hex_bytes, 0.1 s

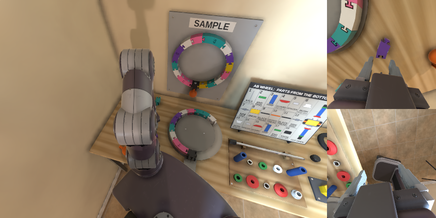R 458 660 -122, 0 100 0, -25 0 -97, 94. L -72 707 369, 0 100 1, -87 1 -50, 47. Base. Head 40 54. Camera 1496, 0 81 59, 100 0 0

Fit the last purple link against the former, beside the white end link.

8008008008008008000008117F284F800800800813800800800800800
